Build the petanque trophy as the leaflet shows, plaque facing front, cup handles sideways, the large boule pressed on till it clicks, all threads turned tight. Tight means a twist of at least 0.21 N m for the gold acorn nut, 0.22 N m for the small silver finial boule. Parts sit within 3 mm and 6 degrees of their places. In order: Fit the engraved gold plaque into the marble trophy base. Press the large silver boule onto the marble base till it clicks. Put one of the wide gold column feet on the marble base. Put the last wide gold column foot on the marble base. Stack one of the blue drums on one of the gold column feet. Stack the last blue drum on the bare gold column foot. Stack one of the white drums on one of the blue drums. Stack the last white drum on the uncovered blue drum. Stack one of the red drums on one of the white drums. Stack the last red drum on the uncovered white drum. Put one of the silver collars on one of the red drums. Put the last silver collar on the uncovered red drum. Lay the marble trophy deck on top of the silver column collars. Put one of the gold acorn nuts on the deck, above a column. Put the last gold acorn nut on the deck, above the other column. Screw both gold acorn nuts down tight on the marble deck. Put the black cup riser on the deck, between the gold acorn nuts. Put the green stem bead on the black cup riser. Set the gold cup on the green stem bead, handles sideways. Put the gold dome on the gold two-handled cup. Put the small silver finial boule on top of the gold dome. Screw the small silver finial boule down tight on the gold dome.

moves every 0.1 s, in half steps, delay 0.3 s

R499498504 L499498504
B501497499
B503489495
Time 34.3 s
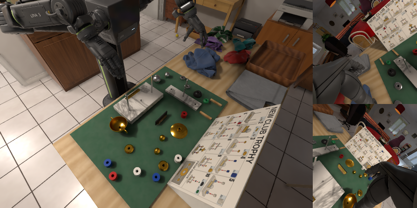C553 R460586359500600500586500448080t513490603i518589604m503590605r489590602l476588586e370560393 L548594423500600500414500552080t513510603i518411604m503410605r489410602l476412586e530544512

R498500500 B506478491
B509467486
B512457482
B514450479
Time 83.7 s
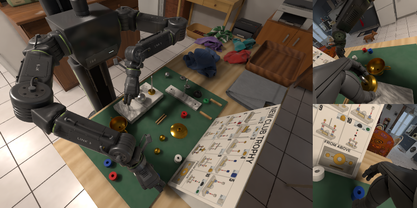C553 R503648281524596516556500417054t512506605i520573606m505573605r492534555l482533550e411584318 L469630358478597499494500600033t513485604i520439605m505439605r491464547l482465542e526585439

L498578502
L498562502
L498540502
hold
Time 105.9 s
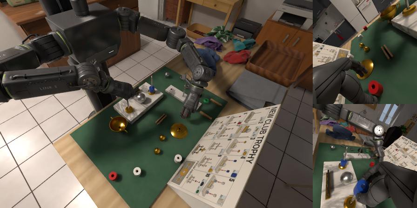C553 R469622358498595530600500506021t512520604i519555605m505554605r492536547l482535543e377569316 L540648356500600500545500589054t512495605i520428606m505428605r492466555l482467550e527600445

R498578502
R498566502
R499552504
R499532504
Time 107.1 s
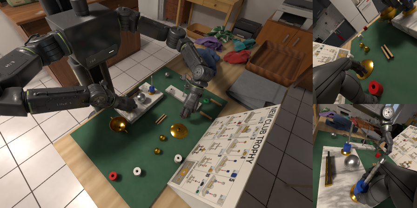C553 R469644358498595530600500506022t512520605i519555605m505555605r492536547l482535543e382577314 L540648356500600500545500589054t512495605i520428606m505428605r492466555l482467550e527600446

Rt500499500i500501500
Rt500498500i499502500m500502500
Rt500498500i500502500m500503500
Rt500495500i500506500m500507500r500499501l500500501
Rt501491500i500511500m500512500r500500503
Rt501489500i500514500m500514500r500499503l500499503
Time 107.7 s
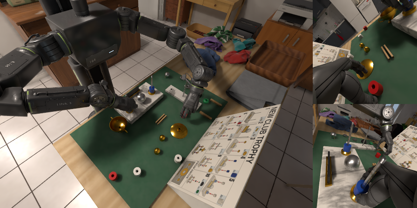C553 R469644358498595530600500506026t511518605i519557606m505557605r492536547l482535543e382577314 L540648356500600500545500589054t512495605i520428606m505428605r492466555l482467550e527600446

Rt501492500r500499506l501497504
Rl501498505
Rt500499500m500501500r500499504
R498496500r500500502l500500502
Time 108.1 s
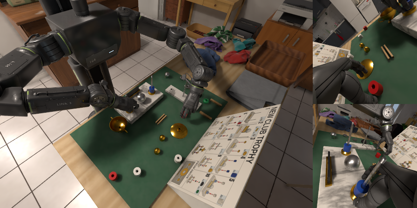C553 R469644358498595530600500506049t512508605i519570606m505570605r492535550l482534545e382577314 L540648356500600500545500589054t512495605i520428606m505428605r492466555l482467550e527600445

R498478500
R500462498498502500500r500500501l500500501
R504454487498510498500
R508458471500522500500e489478506
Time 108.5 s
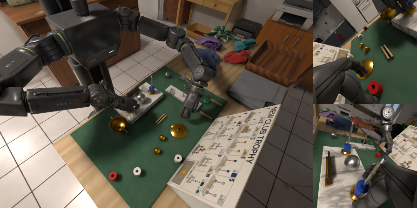C553 R468644358498595530600500506054t512506605i520573606m505573605r492534555l482532549e382577314 L540648356500600500545500589054t512495605i520428606m505428605r492466555l482467550e527600445

R517468449500534500500
R527476434500542500500
R538482424500548500500
R547488419500550500500
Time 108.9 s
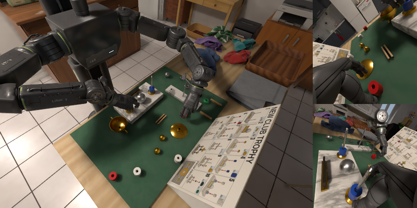C553 R469638355500595530600500500054t512506605i520573606m505573605r492534556l482532550e380574314 L539648356500600500545500589054t512495605i520428606m505428605r492466555l482467550e527600445

R553494420498552500500
R560500423498552500500
R565504428498554498500e557498500
R567508432498554498500
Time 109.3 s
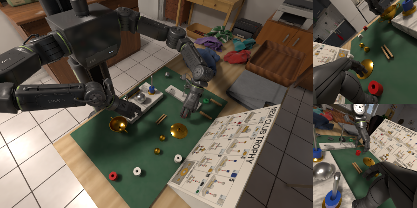C553 R476635344507595529597501475054t512506605i520573606m505573605r492534556l482532550e380573315 L539648356500600500545500589054t512495605i520428606m505428605r492466555l482467550e527600445

R570512436498554498500
R572516437498554498500
R574518439498554498500
R576520441500554498500e587514512
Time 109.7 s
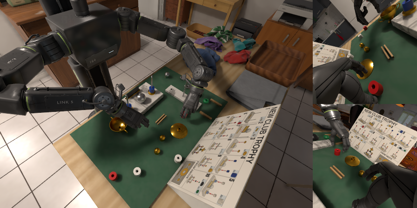C553 R486636332514595526586501449054t512506605i520573606m505573605r492534556l482532550e387573315 L540648356500600500545500589054t512495605i520428606m505428605r492466555l482467550e527600446

R575522443500554500500e593516517
R575522445498554500500e596516523
R573524447498554500500e595520527
R575524447498554498500
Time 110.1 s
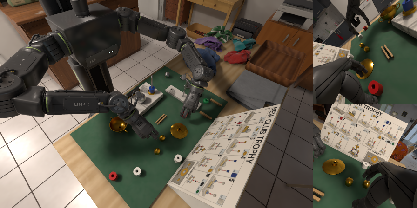C553 R497639322521595521568501427054t512506605i520573606m505573605r492534556l482532550e399575316 L540648356500600500545500589054t512495605i520428606m505428605r492466555l482467550e527600446

R575524447498554498500
R575524445498554498500
R573526445498552500500
R571526447498550500500
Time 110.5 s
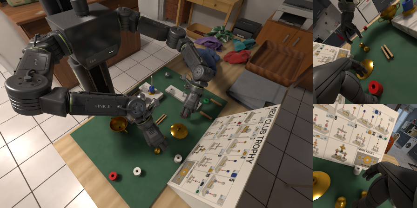C553 R509642313526596515545502411054t512506605i520573606m505573605r492534556l482532550e413577319 L540648356500600500545500589054t512495605i520428606m505428605r492466555l482467550e527600446

R560522455498544500500
R548518465498536498500
R529510478498524498500
R515506490
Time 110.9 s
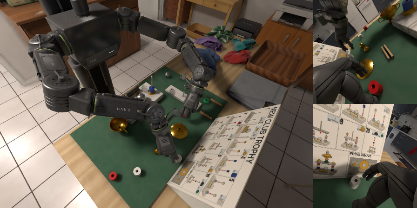C553 R521646304528596507519502402054t512506605i520573606m505573605r492534556l482532550e428583327 L540648356500600500545500589054t512495605i520428606m505428605r492466555l482467550e527600446

hold
hold
hold
hold
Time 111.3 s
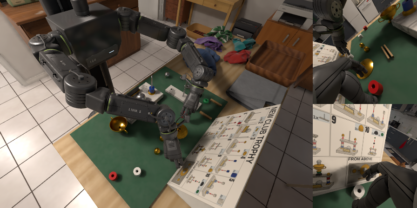C553 R526648300529596503507501400054t512506605i520573606m505573605r492534556l482532550e438588334 L540648356500600500545500589054t512495605i520428606m505428605r492466555l482467550e527599446

hold
hold
R496498501
R494498501
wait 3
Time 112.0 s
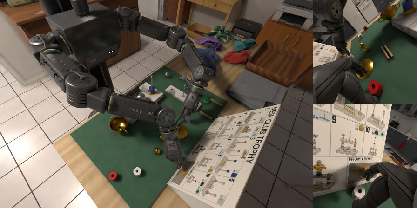C553 R527648300529596502506501400054t512506605i520573606m505573605r492534556l482532550e438589335 L540648356500600500545500589054t512495605i520428606m505428605r492466555l482467550e527600446

R496512501t500502500i500498500m500497500
R496526501t500504500i500496500m500495500
R496538501498500500500t500504500m500495500e510520513
R496538501t500504500i500496500m500495500
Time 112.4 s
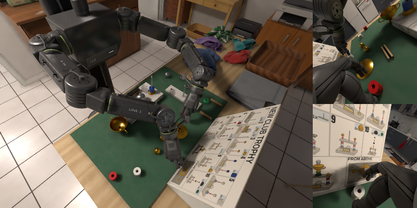C553 R526648300529596502506501400054t512506605i520573606m505573605r492534556l482532550e438589334 L540648356500600500545500589054t512495605i520428606m505428605r492466555l482467550e527600446

R496530501t500504500i500496500m500495500
R496520503t500504500i500495500m500495500
Rt500504500i500495500m500495500
R496504501t500504500i500494500m500495500
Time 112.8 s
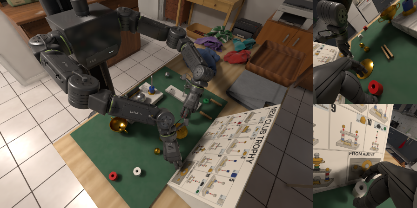C553 R526654300529596502506500400044t512510605i519568606m505566605r492534556l482532550e439591335 L540648356500600500545500589054t512495605i520428606m505428605r492466555l482467550e527599446

Rt500504500i500494500m500495500
Rt500505500i500494500m500495500
Rt500505500i500494500m500495500
Rt500505500i500494500m500495500
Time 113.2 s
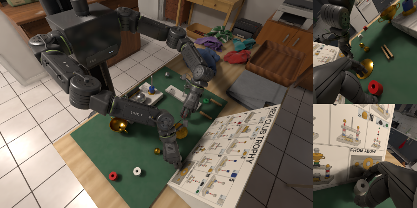C553 R526656300529596502506500400033t513515605i519561606m505560605r492534556l482532550e439592336 L540648356500600500545500589054t512495605i520428606m505428605r492466555l482467550e527599446

Rt500501500m500494500
Rt500505499i500497499m500498499
Rt501512497i500495498m500497498r500500498l500501499
Rt502518495i499494497m499495497l501500498
R496496503i499493498r500500497l501500498
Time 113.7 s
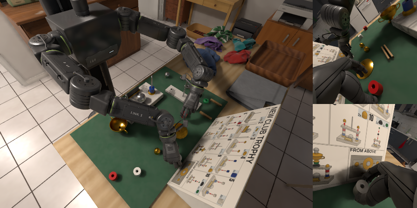C553 R526656299529596502506500400024t513518605i520555606m505554606r492534556l482532550e439592336 L540648356500600500545500589054t512495605i520428606m505428605r492466555l482467550e527599446

R495484509t501516496i499491498m500492497l501500498
R492468517r500500498l501500498
R485452538500492500500r500500498l500500498
R477440562500484500500
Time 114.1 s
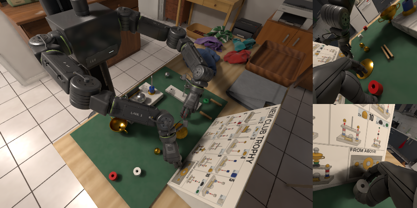C553 R526656300529596502506500400022t513521604i520556605m505554605r492534554l482533548e439592336 L540648356500600500545500589054t512495605i520428606m505428605r492466555l482467550e527599446

R468432585500476500500i498491497r500500498l500500498e452436462
R462426600502470500500e449430465
R457424611502466500500r500500498l500501498e449430471
R456426617502466500500e454436478
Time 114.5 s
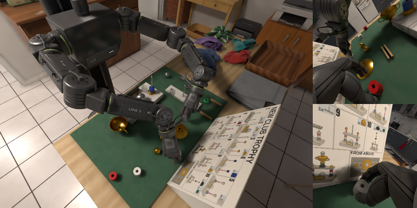C553 R525650304529596502509499400021t513520604i521555606m506554605r492534551l482533546e436587333 L540648356500600500545500589054t512495605i520428606m505428605r492466555l482467550e527599446

R456428619502466502500e457442484
R457430621500464502500t502516496m499493497r500501499l500501499e466446491
R457432623500464502500e471450496
R457436625500464502500e476454499
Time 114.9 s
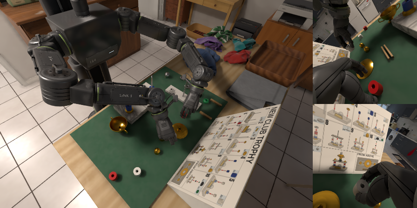C553 R519639320529595507525499403021t513520604i520555605m506554605r492534549l482534544e428576327 L540648356500600500545500589054t512495605i520428606m505428605r492466555l482467550e527600446

R458440627502464502500e482456505
R458442627502464502500r499501499l500501500
R456444630502464502500
R456448630502464502500
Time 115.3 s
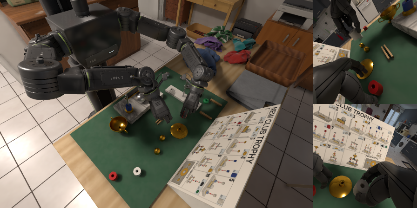C553 R513629339527596511542499409021t513520604i520555605m505554605r492535548l482534543e423568326 L540648356500600500545500589054t512495605i520428606m505428605r492466555l482467550e527600446

R456452632500464502500e505464518
R458456631500464500500e512460527
R458464633500468502500e518442540
R460472629502472502500e523444547
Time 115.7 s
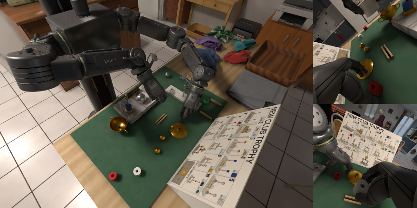C553 R506620358524596517558499419021t513520604i520555605m505554605r491536547l482535543e421561327 L540648356500600500545500589054t512495605i520428606m505428605r492466555l482467550e527600446

R465486612502480502500e529458544
R472498589e529476536
R482504555
R488502530
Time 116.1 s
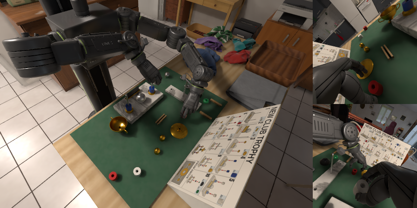C553 R500614378521596520571499430021t513520604i520555605m505554605r491536547l482535543e423554333 L540648356500600500545500589054t512495605i520428606m505428605r492466555l482467550e527600446

hold
hold
hold
hold
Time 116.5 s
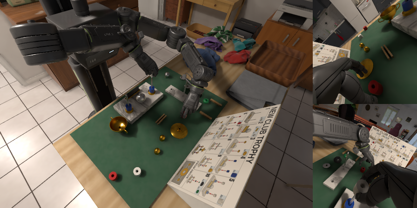C553 R497614389519596522575500434021t513520604i520555605m505554605r491536547l482535543e427550337 L540648356500600500545500589054t512495605i520428606m505428605r492466555l482467550e527600445

R498500500
R498504498498500500500
R496506499498500502500
R496508499
R496510499498500502500
R496510501
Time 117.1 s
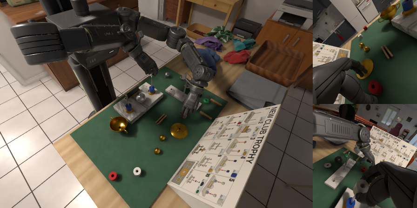C553 R496614390519596522575500434021t513520604i520555605m505554605r491536547l482535543e427550338 L540648356500600500545500589054t512495605i520428606m505428605r492466555l482467550e527600446

R496512501
R498512500
R498512500
hold
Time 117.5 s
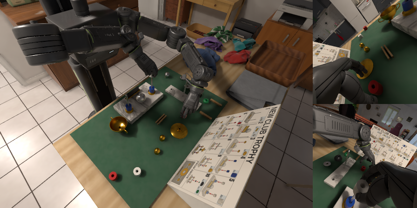C553 R496616390518596521575501434021t513520604i520555605m505554605r491536547l482535543e428551338 L540648356500600500545500589054t512495605i520428606m505428605r492466555l482467550e527600446

hold
hold
hold
R498514500
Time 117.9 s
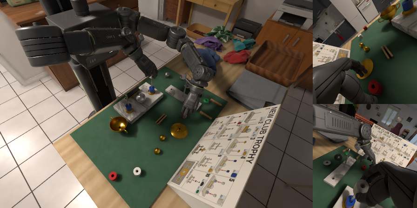C553 R496618390518596521575500434021t513520604i520555605m505554605r491536547l482535543e428552338 L540648356500600500545500589054t512495605i520428606m505428605r492466555l482467550e527600446

R498532500
R498554500502500498500
R496568501e521540495
R496576501501500496500e523544495
